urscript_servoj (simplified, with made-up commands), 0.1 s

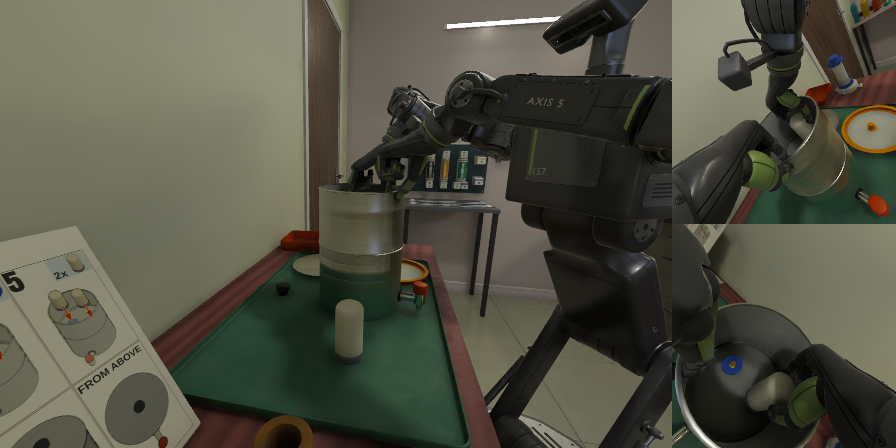R joints 118 40 -115 118 68 -79 100, 487 -170 251, 0 0 -100, 94 -34 1, 27, tips 15 17 124, 15 75 125, 6 44 66, -10 40 59, -21 40 53. L joints 85 32 -76 104 84 -50 5, 478 -42 281, 10 -24 -97, -37 89 -26, 0, tips 16 -41 123, 17 -53 125, 6 -45 62, -10 -43 56, -22 -42 51. Torso joints 466. Base. Camera 766 503 359, -28 -93 -23, -96 28 1
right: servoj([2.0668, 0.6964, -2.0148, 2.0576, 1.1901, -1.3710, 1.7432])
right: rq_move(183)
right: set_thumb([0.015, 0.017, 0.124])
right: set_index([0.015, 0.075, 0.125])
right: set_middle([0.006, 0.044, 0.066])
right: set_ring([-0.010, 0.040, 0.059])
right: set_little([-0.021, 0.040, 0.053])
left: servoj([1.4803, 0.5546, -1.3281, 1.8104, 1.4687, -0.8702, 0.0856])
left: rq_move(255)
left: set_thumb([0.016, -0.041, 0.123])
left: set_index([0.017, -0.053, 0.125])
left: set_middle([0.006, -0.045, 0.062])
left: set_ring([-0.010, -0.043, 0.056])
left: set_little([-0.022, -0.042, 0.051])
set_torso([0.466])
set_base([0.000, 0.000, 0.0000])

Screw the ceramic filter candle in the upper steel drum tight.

right: servoj([2.0471, 0.6039, -1.9970, 1.9935, 1.2582, -1.5258, 1.9733])
right: rq_move(223)
right: set_thumb([0.017, 0.025, 0.123])
right: set_index([0.015, 0.068, 0.124])
right: set_middle([0.006, 0.044, 0.063])
right: set_ring([-0.010, 0.040, 0.058])
right: set_little([-0.021, 0.041, 0.052])
left: servoj([1.4770, 0.5546, -1.3300, 1.8090, 1.4679, -0.8684, 0.0826])
left: set_thumb([0.020, -0.069, 0.109])
left: set_index([0.024, -0.020, 0.104])
left: set_ring([-0.010, -0.044, 0.056])
left: set_little([-0.021, -0.041, 0.051])
set_base([0.000, 0.000, -0.0002])
